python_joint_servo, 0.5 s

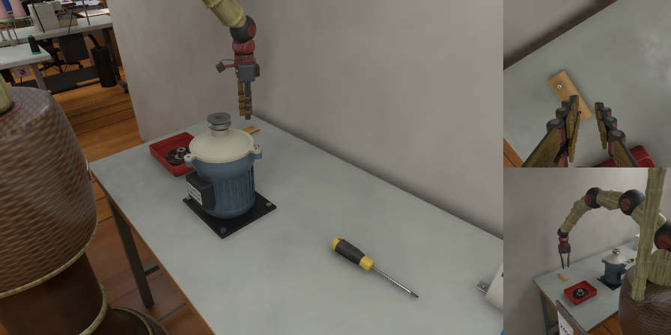R joints -19 59 21 56 0 44 33, 726 241 104, -2 0 -100, -24 -97 1, 24. Torso joints 377. Base. Camera 278 -806 623, 33 76 -55, 90 -43 -5
arm.servo_j([-0.331, 1.035, 0.367, 0.984, 0.003, 0.765, 0.574])
arm.gripper.move(0.024)
torso.move(0.377)
base.move(0.000, 0.000, 0.000)

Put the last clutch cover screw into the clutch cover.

arm.servo_j([-0.372, 1.306, 0.190, 0.800, 0.002, 0.838, 0.122])
